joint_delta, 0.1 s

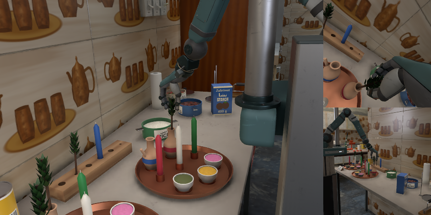R joints -63 33 119 -7 -5, 284 469 206, 4 -5 -100, 38 92 -4, 27, tips 15 24 125, 24 67 126, 7 65 125. Torso joints 872. Base. Camera -639 168 529, 89 33 -32, 33 -94 -5

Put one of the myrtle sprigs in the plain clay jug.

R501500500500499505t500496500i500504500m500504500 B500500500
